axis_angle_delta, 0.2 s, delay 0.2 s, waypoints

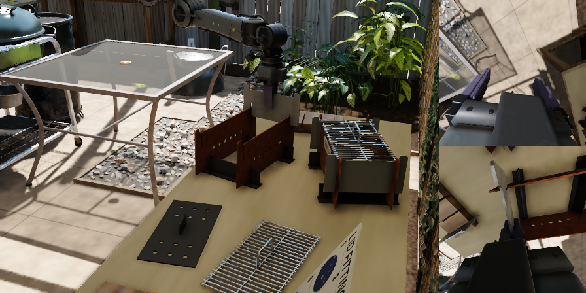R 160 -634 162, 1 -1 -100, -90 -43 0, 7. L 450 111 276, 0 0 -100, 0 -100 0, 94. Base. Camera -711 -1831 661, 46 79 -40, 87 -50 0

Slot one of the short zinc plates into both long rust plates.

right position: 0.1 0.0 -2.2; rotation: 0.97 0.23 -0.02 0.6; gripper: 0.0
left position: 0.0 0.0 0.0
base: 0.0 0.0 0.0
